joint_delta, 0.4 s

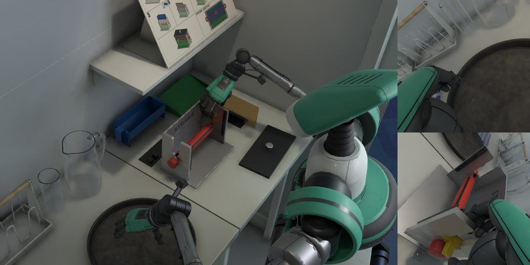R joints 17 48 12 101 82 -92 -70, 467 -369 133, 19 -5 -98, 27 96 0, 47, tips 15 16 124, 21 77 125, 4 78 126, -13 78 122, -28 80 109. L joints 92 66 -97 122 -133 63 -112, 502 205 120, 0 0 -100, -100 0 0, 96, tips 15 12 123, 21 -106 124, 4 -106 125, -13 -107 122, -28 -104 102. Torso joints 231. Base. Camera 130 990 1360, 20 -69 -69, -94 -33 6

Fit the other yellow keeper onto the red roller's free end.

R564529504491539455539501t500499500i500501500m500501499r501501500l500501500 B500500500
